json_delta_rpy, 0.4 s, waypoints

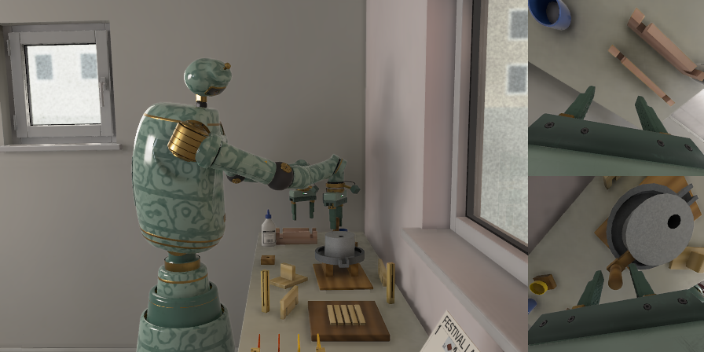R 551 66 155, 1 -5 -100, -47 -88 4, 46. L 451 489 93, 0 0 -100, -92 -40 0, 72. Base. Camera 344 -1809 597, -3 99 -14, 100 2 -2

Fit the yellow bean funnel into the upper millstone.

{"right": {"position": {"x": -0.3, "y": 1.0, "z": 70.6}, "rotation": {"roll": 0.0, "pitch": 0.1, "yaw": 0.0}}, "left": {"position": {"x": 0.0, "y": 0.2, "z": -0.3}}, "base": {"forward": 0.1, "left": 0.1, "turn_left": 0.0}}
